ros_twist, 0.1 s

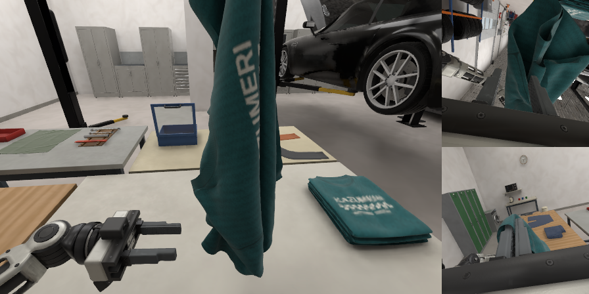R 469 -67 1549, -12 99 10, 99 13 -3, 3. L 385 71 1076, -3 -100 0, 100 -3 0, 43. Base. Head -3 26. Camera 131 -4 1386, 90 -5 -44, -5 -100 0

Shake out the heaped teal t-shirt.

right_twist: {linear: {x: 0.000, y: 0.000, z: 0.000}, angular: {x: 0.00, y: 0.00, z: 0.00}}
right_gripper: {position: 0.001}
left_twist: {linear: {x: -0.006, y: -0.154, z: 0.005}, angular: {x: -0.01, y: 0.00, z: -0.34}}
left_gripper: {position: 0.040}
cmd_vel: {linear: {x: 0.000, y: 0.000}, angular: {z: 0.00}}
head: {pan: 0.00, tilt: 0.00}
